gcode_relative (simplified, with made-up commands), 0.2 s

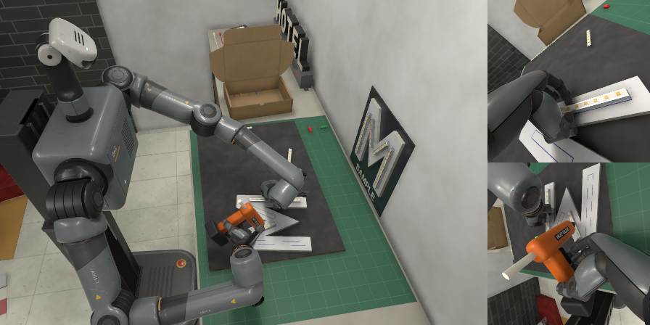R 423 -139 162, -53 83 -16, 53 18 -83, 39, tips 17 19 123, 27 85 125, 6 64 125, -14 67 121. L 579 52 19, 1 7 -100, 24 -97 -6, 5, tips 17 -29 107, 25 -57 110, 6 -45 65, -14 -42 58. Base. Camera 443 -714 1057, 3 68 -73, 100 -5 -1

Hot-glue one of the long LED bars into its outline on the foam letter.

T1 G91 G1 X0.0 Y0.0 Z0.0 A0.0 B0.0 C0.0 S23.9
T2 G91 G1 X0.0 Y0.0 Z0.0 A0.0 B0.0 C0.0 S12.8
T2 M100 (thumb) -0.1 5.7 1.8
T2 M100 (index) 1.1 -5.9 -0.1
T2 M100 (middle) 0.0 0.0 1.9
T2 M100 (ring) -0.2 0.2 1.4
